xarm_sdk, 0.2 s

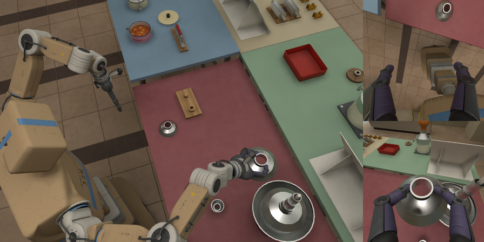R 659 -431 1116, 83 -11 -54, -14 -99 -1, 41, tips 0 -33 146, 0 25 145. L 374 186 1073, 2 0 -100, -3 -100 0, 126, tips 0 75 146, 0 -74 147. Base. Camera 207 -609 2153, 27 41 -87, 80 -60 -3
right.set_servo_cartesian([659.5, -431.1, 1115.5, -178.8, -57.1, -9.2])
right.set_gripper_position(279)
right.move_thumb(0.0, -33.2, 145.6)
right.move_index(0.0, 24.7, 145.4)
left.set_servo_cartesian([374.1, 185.8, 1073.2, -180.0, -1.3, -1.5])
left.set_gripper_position(850)
left.move_thumb(0.0, 74.6, 146.0)
left.move_index(0.0, -74.1, 146.5)
base.move(0.0, 0.0, 0.0)

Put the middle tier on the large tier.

right.set_servo_cartesian([667.7, -469.7, 1152.6, -178.7, -57.0, -12.7])
right.set_gripper_position(181)
right.move_thumb(0.0, -7.7, 137.7)
right.move_index(0.0, -8.2, 131.3)
left.set_servo_cartesian([374.1, 185.8, 1073.4, -180.0, -1.2, -1.5])
base.move(-0.1, -0.1, 0.0)
